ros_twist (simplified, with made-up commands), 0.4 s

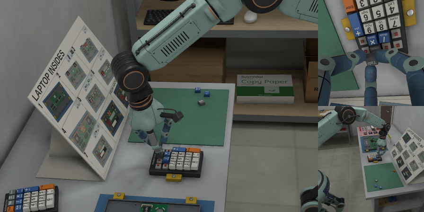R 542 206 66, -16 -14 -98, 73 65 -22, 16, tips 0 -17 146, 14 7 147, -14 8 146. Base. Camera 338 1250 960, 14 -80 -59, -99 -12 -8

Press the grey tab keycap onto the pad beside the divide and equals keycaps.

twist: {linear: {x: -0.005, y: 0.045, z: -0.046}, angular: {x: -0.01, y: 0.02, z: 0.02}}
gripper: {position: 0.000}
thumb: {thumb_x: 0.000, thumb_y: 0.000, thumb_z: 0.000}
index: {index_x: 0.000, index_y: 0.000, index_z: 0.000}
middle: {middle_x: 0.000, middle_y: 0.000, middle_z: 0.000}
cmd_vel: {linear: {x: 0.000, y: 0.000}, angular: {z: 0.000}}
